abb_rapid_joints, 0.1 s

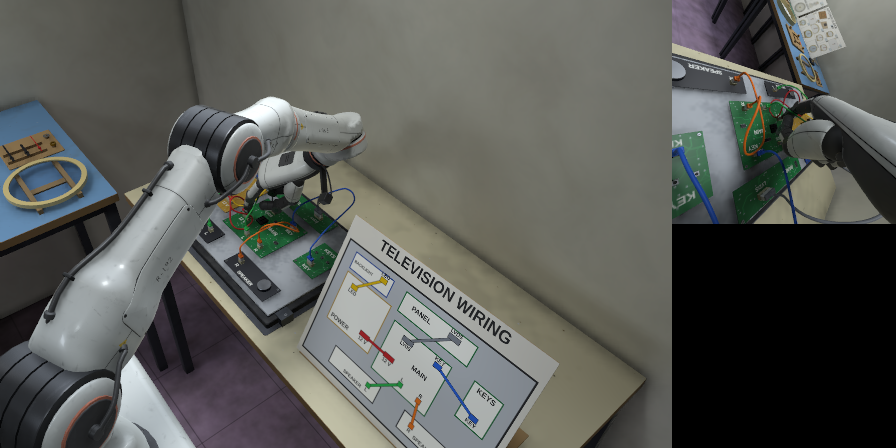R joints -24 63 61 -112 -74 63, 652 426 75, 22 21 -95, -65 76 2, 0, tips 47 111 134, 41 154 173, 8 57 91, -14 53 84, -31 53 77. Torso joints 584. Base. Camera 87 -460 967, 46 58 -67, 78 -62 0
MoveAbsJ [-23.9,62.6,60.8,-111.5,-73.7,62.6], vmax, fine, tool0;
g_MoveTo 0.0;
Set_thumb [46.6,111.1,134.3];
Set_index [41.1,154.3,173.0];
Set_middle [7.6,57.3,90.9];
Set_ring [-13.9,53.3,83.5];
Set_little [-31.3,53.1,77.2];
Set_torso [584.5];
Set_base [0.0,0.0,0.0];

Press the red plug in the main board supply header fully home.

MoveAbsJ [-24.0,60.8,61.7,-112.3,-73.6,63.4], vmax, fine, tool0;
Set_thumb [46.8,111.5,134.2];
Set_index [41.1,153.8,173.3];
Set_middle [7.6,56.7,91.2];
Set_ring [-14.1,53.4,83.9];
Set_little [-30.7,53.2,76.9];
Set_base [0.1,0.1,0.0];
